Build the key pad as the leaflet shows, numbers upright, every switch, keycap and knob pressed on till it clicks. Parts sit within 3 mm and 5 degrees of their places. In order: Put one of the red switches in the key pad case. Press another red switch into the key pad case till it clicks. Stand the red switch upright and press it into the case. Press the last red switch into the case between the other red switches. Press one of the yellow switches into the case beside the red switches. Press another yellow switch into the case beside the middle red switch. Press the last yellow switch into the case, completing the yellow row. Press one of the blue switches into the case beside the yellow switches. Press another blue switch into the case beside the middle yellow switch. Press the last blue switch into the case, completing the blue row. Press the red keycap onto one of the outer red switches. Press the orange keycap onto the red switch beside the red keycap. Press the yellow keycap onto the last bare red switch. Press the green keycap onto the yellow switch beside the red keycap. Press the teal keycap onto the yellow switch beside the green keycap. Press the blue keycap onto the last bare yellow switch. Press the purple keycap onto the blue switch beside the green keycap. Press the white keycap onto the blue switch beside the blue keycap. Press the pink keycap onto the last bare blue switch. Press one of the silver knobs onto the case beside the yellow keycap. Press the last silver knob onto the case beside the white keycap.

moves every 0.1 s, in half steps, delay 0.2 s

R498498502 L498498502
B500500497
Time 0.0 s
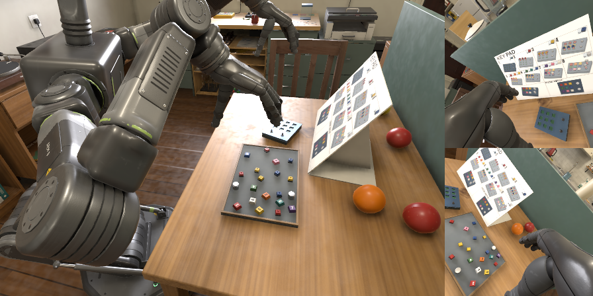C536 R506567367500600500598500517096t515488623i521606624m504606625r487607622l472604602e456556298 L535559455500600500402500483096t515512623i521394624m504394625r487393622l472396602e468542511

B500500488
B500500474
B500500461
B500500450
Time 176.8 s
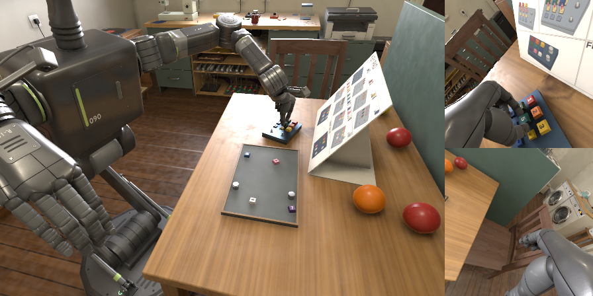C536 R445567308500600500587500451096t515488623i521606624m504606625r487607622l472604602e363556286 L551628465500600500442500418007t515470625i516440625m507456572r490460564l479461557e498556510

L498490502i499494501
L498480502t500496500i500500501m499500502r500500502l500500502
L500480500t500494500i500503501
L500488500t500494500i501507500l500500502
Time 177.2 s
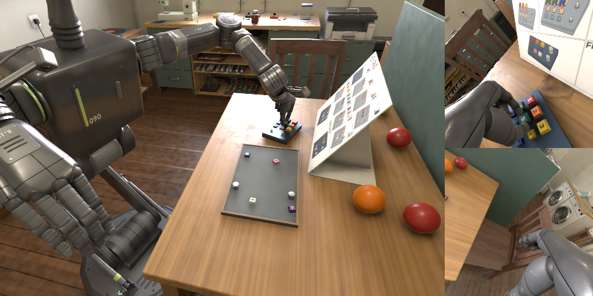C536 R446567308500600500587500451096t515488623i521606624m504606625r487607622l472604602e363556286 L551627465500600500442500418008t515470625i515438625m507456572r490460564l479461557e498556511

Lt500495500i501508500
Lt500495500i501508499
Lt500495500
Lt500495500
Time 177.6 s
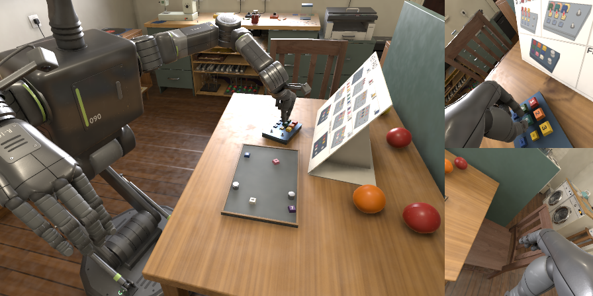C536 R446567308500600500587500451096t515488623i521606624m504606625r487607622l472604602e363556286 L551625465500600500442500418000t515463625i516444627m506456574r490460566l478461559e498556511

Lt500496499i501505499
Lt501492497i502510497m500500498r500500498l501500498
Lt500496498i501507498m501500497r500500497
Ll501500497
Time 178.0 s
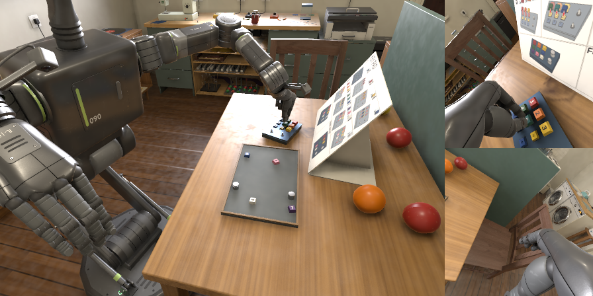C536 R446567308500600500587500451096t515488623i521606624m504606625r487607622l472604602e363556286 L551625465500600500442500418000t515460625i517448626m506456574r490460566l478461559e498556511

Lm500500497r500500497
Li501504498m500500497r500499498l500499498
L498500500498500502500
L500504502496500502500t501496498i501502499
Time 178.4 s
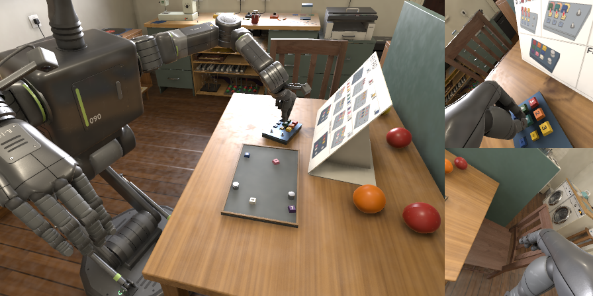C536 R446567308500600500587500451096t515488623i521606624m504606625r487607622l472604602e363556286 L551625465500600500442500418000t515461625i517450625m506456569r490460562l479461556e498556511

L500506502494498502500t500496499i500499500m500500502r500500501l500500501
L500506502496500502500m500501503r500500502l500501502
L500504502t500495499i500499500
L500504502i500499500
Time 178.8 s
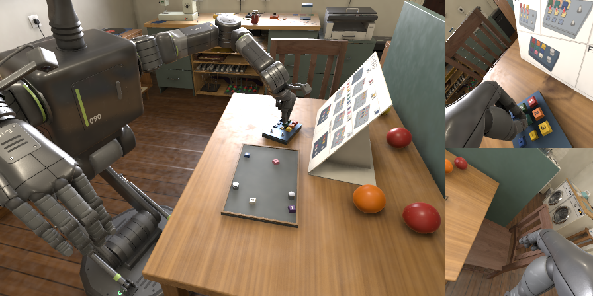C536 R446567308500600500587500451096t515488623i521606624m504606625r487607622l472604602e363556286 L551626465498600497443497418000t515462625i517451625m506456570r490459562l479460556e498556511

L498504502m500500501r500500501l500500501
Lr500500502
Lm500500502
hold
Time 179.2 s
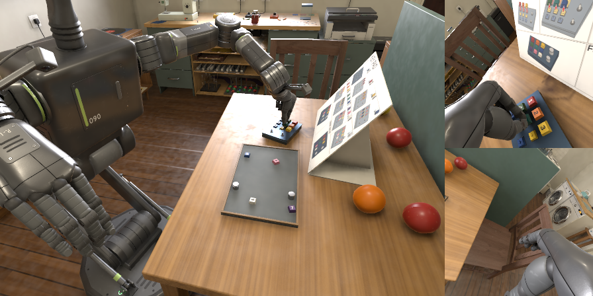C536 R445567308500600500587500451096t515488623i521606624m504606625r487607622l472604602e363556286 L551626466498600497442497418000t515462625i518451625m506457572r490459564l478461558e497556511

Li499500500l501500501
hold
L498502500504504498500
L496504500506508496500t501494499i500501500
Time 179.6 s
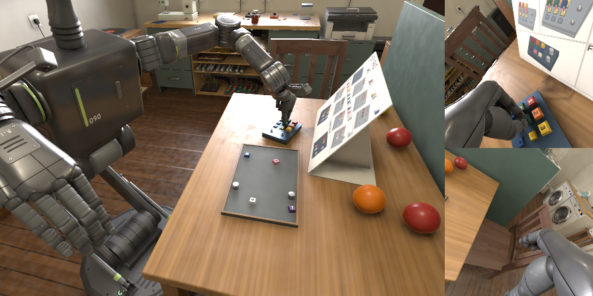C536 R445567308500600500587500451096t515488623i521606624m504606625r487607622l472604602e363556286 L551626465499600497442497418000t514462625i517451625m506457573r490459565l479461559e497556511

L496506500m500500499
L496510504t501493498i501503499r500500499l500500499
L498514504t501492498i501504499m500500498r500500498l500500498
L498516506t501493498m500500497r500500497
